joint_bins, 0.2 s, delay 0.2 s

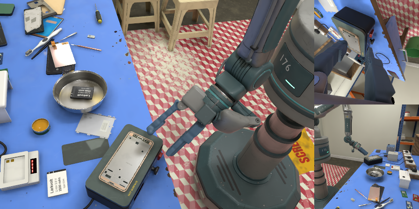R joints -13 55 128 -6 -51 -26, 575 152 91, 70 26 -66, -58 75 -32, 50. Torso joints 264. Camera 744 438 643, -25 -58 -77, -96 28 10

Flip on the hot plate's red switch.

127 135 125 130 124 127 140 128
